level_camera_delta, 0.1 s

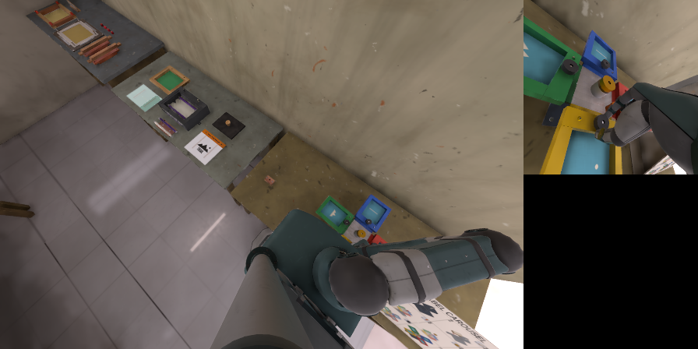R 472 968 -23, 4 99 -12, 94 0 34, 16, tips 17 22 125, 18 61 126, 7 45 63. Base. Camera 1913, 0 93 36, 100 0 0

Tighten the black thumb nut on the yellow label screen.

R500500500500500500511t501493500i500513500m500500504 B500500500
